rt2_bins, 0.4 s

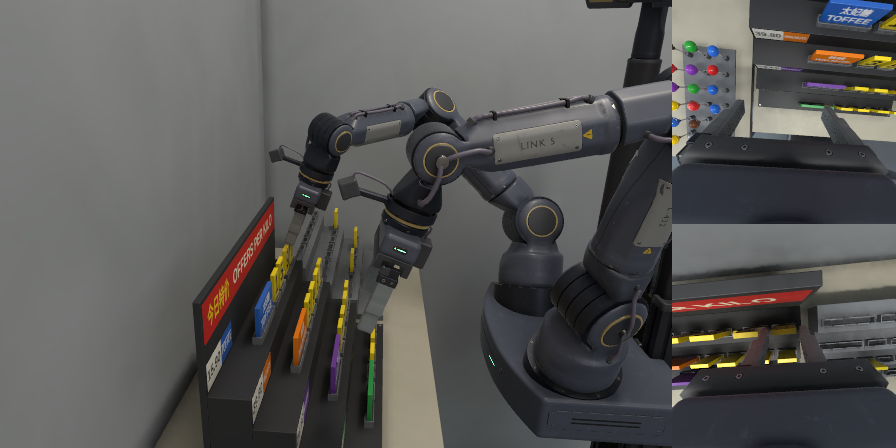R 589 -36 230, 34 0 -94, -1 -100 0, 42. L 424 333 274, 34 0 -94, 0 -100 0, 107. Base. Camera 421 1008 620, 7 -94 -33, -100 -8 2

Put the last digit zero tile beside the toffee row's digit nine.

0 91 131 164 128 128 128 65 128 128 128 128 128 128 7 128 128 128
